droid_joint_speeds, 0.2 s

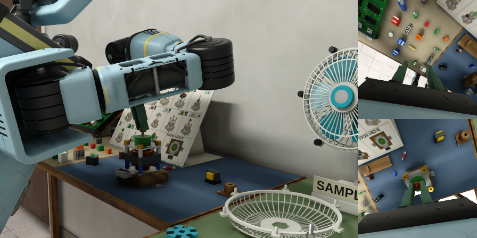R joints 134 24 -86 121 -91 96 -77, 429 -61 158, 27 -3 -96, -13 -99 0, 16. L joints 137 71 -87 125 -76 102 -105, 401 330 169, 0 1 -100, 35 -94 0, 47. Torso joints 341. Base. Camera -249 -971 371, 66 73 -17, 75 -66 1

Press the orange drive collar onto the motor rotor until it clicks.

[-0.07, 0.00, -0.06, 0.01, -0.10, -0.04, 0.00, 1.00, 0.00, -0.01, 0.00, -0.02, 0.00, 0.00, -0.01, 0.57, -0.001, 0.000, 0.000, 0.00]
